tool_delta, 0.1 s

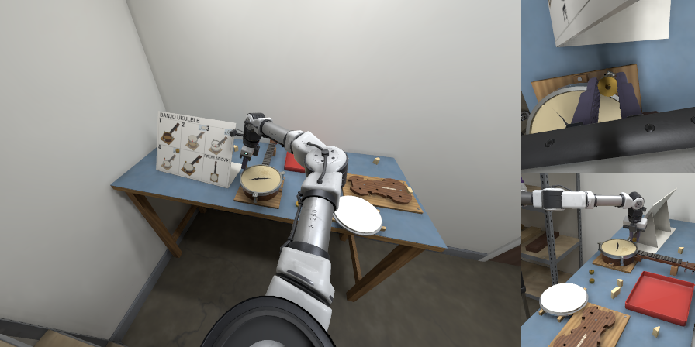R -76 506 640, -25 97 5, 18 0 98, 22. Base. Camera 598, 0 66 75, 100 0 0

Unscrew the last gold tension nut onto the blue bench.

R501501499516500441478 B500500500
